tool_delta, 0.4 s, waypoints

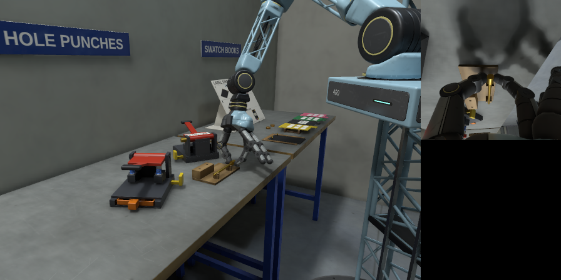R 81 342 977, -10 95 -28, 84 -7 -53, 10, tips 0 -19 175, 30 122 159, 0 14 178, -30 122 159. Base. Camera 378, 0 26 96, 100 1 0

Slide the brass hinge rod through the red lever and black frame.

R480504466503499509490t500525487i500488510m500462477r500488509 B500500500
